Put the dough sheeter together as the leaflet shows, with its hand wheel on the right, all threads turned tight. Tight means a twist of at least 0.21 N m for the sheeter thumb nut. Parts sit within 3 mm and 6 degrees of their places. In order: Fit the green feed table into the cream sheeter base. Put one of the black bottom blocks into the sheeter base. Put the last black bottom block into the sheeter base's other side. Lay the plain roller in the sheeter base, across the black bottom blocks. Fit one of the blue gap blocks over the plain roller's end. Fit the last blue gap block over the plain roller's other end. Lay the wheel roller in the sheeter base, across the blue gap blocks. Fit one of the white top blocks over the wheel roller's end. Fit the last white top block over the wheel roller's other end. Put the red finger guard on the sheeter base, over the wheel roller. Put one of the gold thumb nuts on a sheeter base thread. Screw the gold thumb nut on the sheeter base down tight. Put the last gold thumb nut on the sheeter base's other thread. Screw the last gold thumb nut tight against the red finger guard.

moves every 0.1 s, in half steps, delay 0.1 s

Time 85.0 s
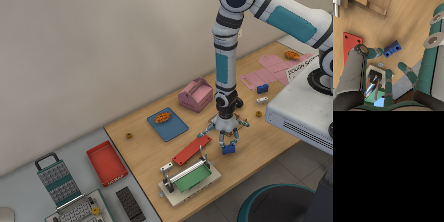C543 R537747457501600501516501401050t500466646i613463629m519527647r481527646l389464631e542582455

R521508496
hold
R502498500
hold
R502514500500502502500t500502500m499498500r501497500l498499498
R500542498t500501500i500501500m499498500r501498500
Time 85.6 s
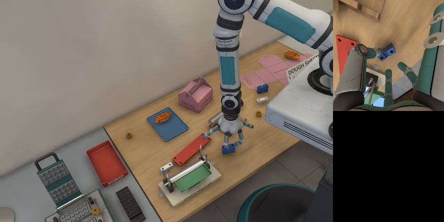C543 R539748457500600500515500401050t500466646i613463629m519527647r481527646l389464631e541585456

R501556496500504500500t500509497i498501502m495492497r505493497l501500500
R502552498t500501500i500501500m499499500r501499500l499500499
R502536498t500502499m498498499r502498499
R504516499t500507498i496501503m495494498r504494498l500500499
Rt500498501i501499499m501501501r499501501l497499497
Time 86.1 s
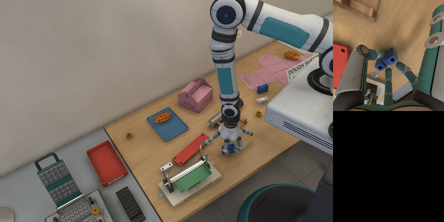C543 R539761456500600500513500401041t500471645i612464630m516523646r483523645l390464632e536596457

Rt500503499i499500501m498497499r502498499l498499498
Rt500495503i502499498m504505502r497504502l498499498
Rt500500501i501500499m499499501r500500501l496499496
Rt500503502m497496502r502497502
Rt500508501m494492501r505493501
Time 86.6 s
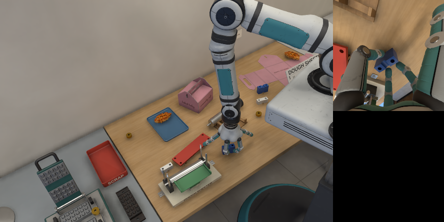C543 R539761456500600500513500401038t500472646i612464629m515521647r484522646l391465633e536596457

R502498500t500511500m493490500r507491500
Rt500512500m496495499r507490500
Rt500506500m496495499r504495500
Rt500501499m498497499r501499499
Rt500507495i498500502m495492495r503494495l498499498
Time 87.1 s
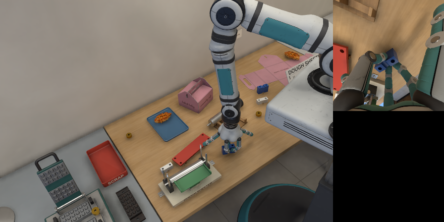C543 R539760456500600500513500401020t500482648i612464629m510514648r490515648l391465633e536596457

Rt500513491i495502505m492488492r506490492l501500501
Rt500517490i494502505m491486491r508488492l504501503
Rt500517490i494502505l506502505
Ri494502505m493486491l506502505
Rt500517490i494502505l506502505
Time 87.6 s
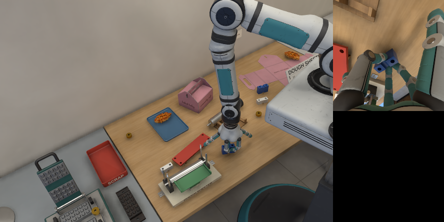C543 R539761456500600500513500401016t500482646i606466635m508513647r492513646l396466637e536596458

Ri494502504r506489493l504501503
Ri494502504
R500484498i495501503
R497458493i494502504m494486491
R488434481500508500500
